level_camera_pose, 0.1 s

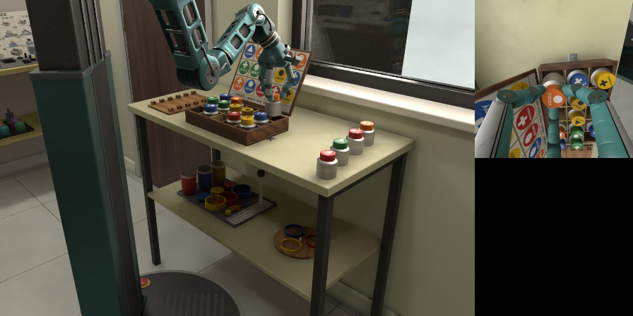R 106 388 1307, 0 100 0, -99 0 -14, 32, tips 0 -24 152, 21 12 153, -21 12 152. Base. Camera 498, -1 42 91, 100 1 0
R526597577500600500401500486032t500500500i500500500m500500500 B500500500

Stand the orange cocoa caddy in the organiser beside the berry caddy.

R526600577500600500401500486017t500510496i486491493m513492494
